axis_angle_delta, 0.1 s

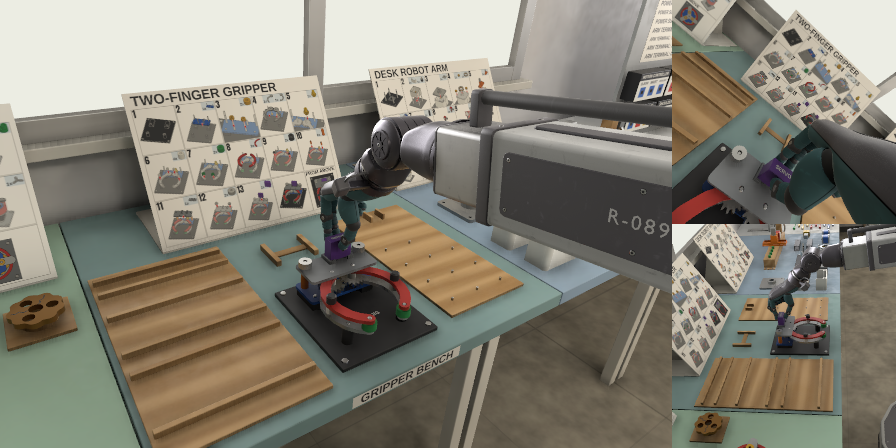R 692 30 96, 2 1 -100, 100 6 2, 15, tips 15 32 121, 23 63 123, 6 63 123, -8 29 64, -17 31 56. Base. Camera 83 401 510, 75 -45 -48, -49 -87 5

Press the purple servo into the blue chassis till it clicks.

position: 0.0 -0.1 -0.2; gripper: 0.1; thumb: 0.2 1.7 -0.6; index: -0.1 -0.9 -0.2; middle: 0.0 -0.8 -0.3; ring: 0.0 0.0 -0.1; little: 0.1 0.0 0.1
base: 0.0 0.0 0.0
